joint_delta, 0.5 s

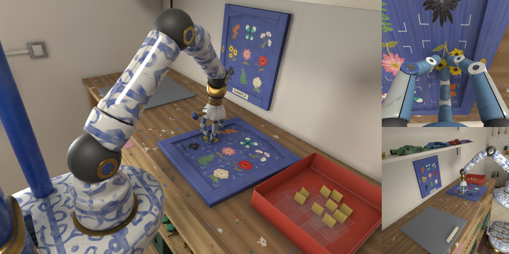R joints -10 40 9 93 -7 47 -35, 543 151 35, 0 1 -100, 55 84 1, 14, tips 0 -18 149, 12 4 148, -13 6 148. Torso joints 493. Base. Camera -28 -462 593, 51 68 -53, 81 -59 3

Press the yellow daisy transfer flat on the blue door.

R491517498493497490509493t500505498i499502499m503499499
